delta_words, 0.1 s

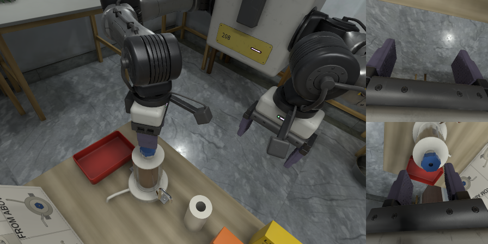R -27 341 287, 0 100 1, -15 1 -99, 54. L 207 302 249, 0 100 0, -74 0 67, 94. Camera 581, 9 72 68, 99 -12 0

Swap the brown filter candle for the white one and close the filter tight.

R right 4 up 1 near 7 cw 2 tipleft 1 L right 0 tipaway 0
